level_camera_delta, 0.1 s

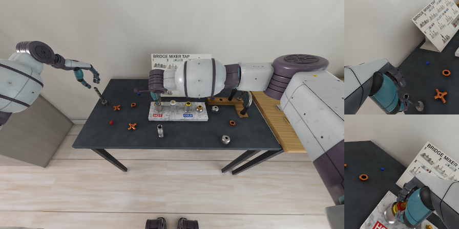R -93 516 518, -1 100 -1, -11 1 99, 20, tips 21 36 153, 34 78 154, 8 75 154. L -492 431 590, 0 100 0, -38 0 -93, 34, tips 21 -31 153, 34 -85 155, 9 -85 154. Base. Head 1 52. Camera 1408, 0 78 62, 100 0 0

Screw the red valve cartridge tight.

R498499502501552498485t504530490i498485495m500490496 L499501500500500500501t500500500i500501500m500501500 B500500500
